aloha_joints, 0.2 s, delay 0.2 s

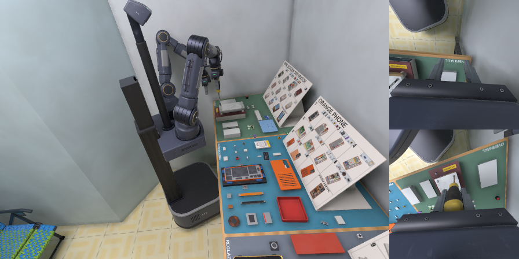R joints -39 31 4 95 -18 69 90, 377 28 225, 0 -1 -100, 61 79 0, 29. L joints 2 16 5 121 -29 48 -1, 365 222 122, 0 0 -100, 42 91 0, 44. Torso joints 498. Base. Camera -142 -1081 766, 21 79 -57, 91 -37 -19
[0.032, 0.274, 0.090, 2.115, -0.511, 0.842, -0.014, 0.40, -0.681, 0.532, 0.075, 1.663, -0.318, 1.211, 1.564, 0.26, 0.498, 0.000, 0.000, 0.000]

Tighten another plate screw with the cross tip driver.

[0.032, 0.275, 0.090, 2.114, -0.510, 0.844, -0.016, 0.40, -0.826, 0.537, -0.135, 1.672, -0.209, 1.176, 2.399, 0.00, 0.497, 0.000, 0.000, 0.000]
